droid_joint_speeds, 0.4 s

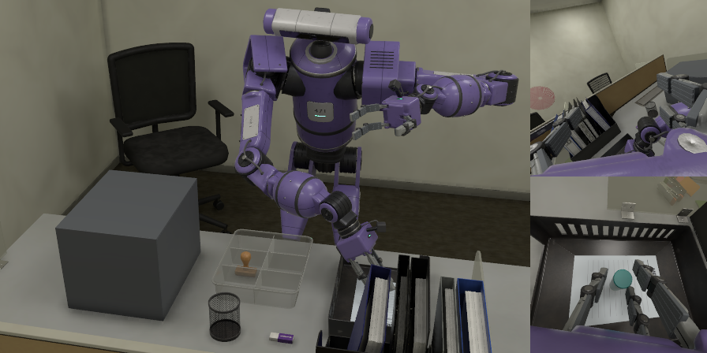R joints 84 14 -50 64 -119 58 -22, 647 262 67, 16 58 -80, 97 -24 2, 42. L joints -7 88 41 144 28 -23 -122, 529 201 463, 87 -49 -7, -50 -85 -17, 128. Torso joints 421. Camera 2217 268 1168, -87 -19 -45, -21 98 0

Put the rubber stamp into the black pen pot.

[0.00, 0.08, 0.01, 0.14, 0.01, 0.07, 0.06, 0.67, 0.00, 0.00, 0.00, 0.00, 0.00, -0.01, 0.00, 0.00, 0.000]
